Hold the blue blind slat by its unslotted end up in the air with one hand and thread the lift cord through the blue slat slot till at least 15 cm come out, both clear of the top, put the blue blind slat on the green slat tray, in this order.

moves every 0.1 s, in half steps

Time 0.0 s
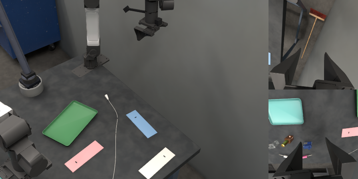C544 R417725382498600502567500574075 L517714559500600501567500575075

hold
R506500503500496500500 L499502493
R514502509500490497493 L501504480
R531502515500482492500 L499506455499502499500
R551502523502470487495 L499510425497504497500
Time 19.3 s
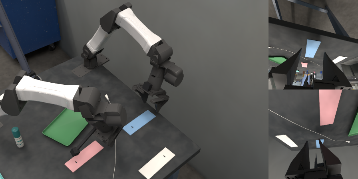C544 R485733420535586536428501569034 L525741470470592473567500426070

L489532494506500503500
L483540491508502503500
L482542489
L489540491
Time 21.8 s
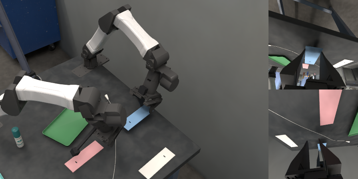C544 R485733420535586536428501569034 L519741469469592477568505427049

L389434510497480497500
L372462515497476500500
L368486519499474501500
R501502501 L368498522499474499500
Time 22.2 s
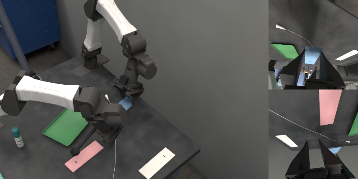C544 R485733420535586536428501569034 L499733471473592471577502436049

R504508504 L369504520499476499500
R511516509 L368510519499478499500
R521530516 L376512516497478500500
R530544524500498503500 L388514514499478499500
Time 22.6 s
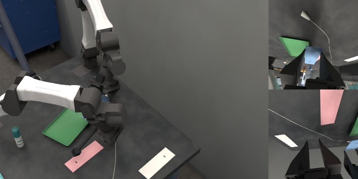C544 R487735422536586536428501569034 L477734474478592466585501447049

R530544524 L413510512499482499500
R523536519 L437508509499488499500
R511522512
R505508506 L483500502
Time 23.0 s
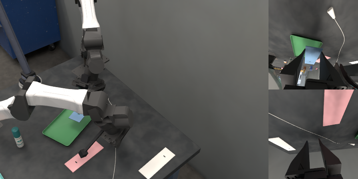C544 R490741425534587537427500568034 L465736475481592464589501454049

L494498500
hold
R501504501
R501510504
R504520507
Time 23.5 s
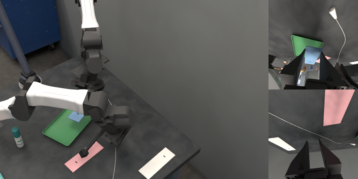C544 R491742425534586537427500568034 L464736476481592465589501455049

R502530511
R502532511
R504528510
R505524506
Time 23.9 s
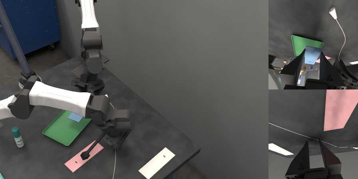C544 R491748427533587537427499568034 L464736476481592465589501455049

R506518503
R503516503
hold
R504518502500500500500
